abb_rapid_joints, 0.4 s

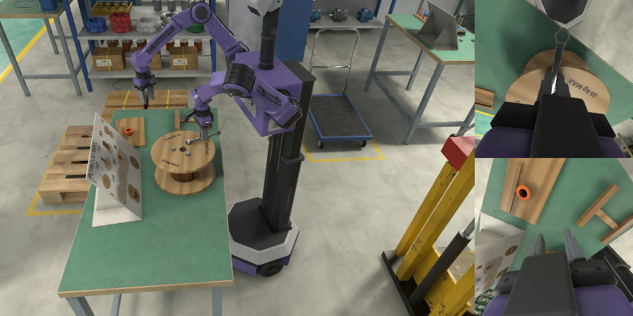R joints 148 12 1 96 3 -62 78, 529 -300 1077, 0 0 -100, -85 -53 0, 40. L joints 136 10 53 121 -39 -59 -75, 339 11 1026, -1 1 -100, -11 99 1, 13. Torso joints 827. Base. Camera 676 1214 1981, -29 -70 -66, -93 36 3
T_ROB_R: MoveAbsJ [147.8,12.4,1.3,95.5,2.6,-61.7,77.9], vmax, fine, tool0;
T_ROB_R: g_MoveTo 40.3;
T_ROB_L: MoveAbsJ [135.8,9.7,52.9,121.3,-39.0,-58.7,-75.3], vmax, fine, tool0;
T_ROB_L: g_MoveTo 13.1;
Set_torso [826.6];
Set_base [0.0,0.0,0.0];

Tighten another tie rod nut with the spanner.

T_ROB_R: MoveAbsJ [147.9,12.5,1.2,95.7,2.5,-61.6,77.8], vmax, fine, tool0;
T_ROB_L: MoveAbsJ [137.2,7.3,54.1,121.5,-37.2,-57.8,-71.3], vmax, fine, tool0;
T_ROB_L: g_MoveTo 0.3;
